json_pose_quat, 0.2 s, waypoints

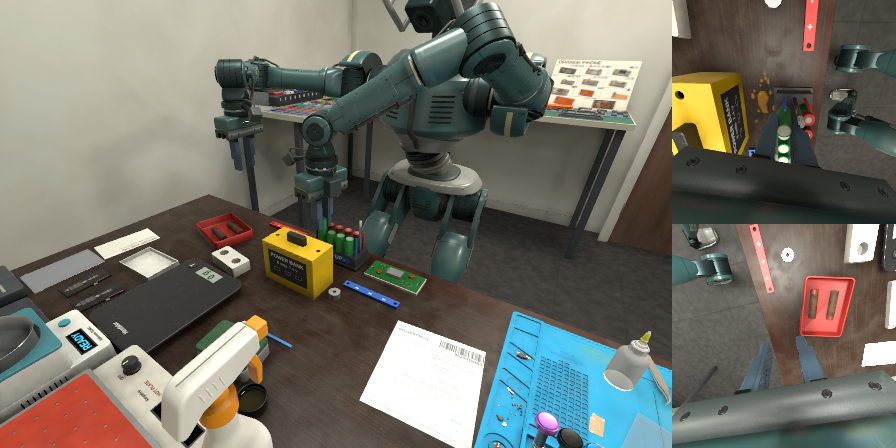R 418 -332 170, 0 0 -100, 100 0 0, 32. L 437 -71 87, -1 0 -100, -98 21 1, 16. Base. Camera 950 316 436, -72 -49 -48, -57 82 0
{"right": {"position": [0.418, -0.332, 0.170], "rotation": [0.001, -0.706, -0.708, 0.001], "gripper": 0.032}, "left": {"position": [0.437, -0.071, 0.087], "rotation": [0.003, 0.627, -0.779, -0.002], "gripper": 0.016}, "base": [0.000, 0.000, 0.000]}

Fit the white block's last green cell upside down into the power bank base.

{"right": {"rotation": [0.002, -0.706, -0.709, 0.000]}, "left": {"position": [0.437, -0.071, 0.082], "gripper": 0.009}}
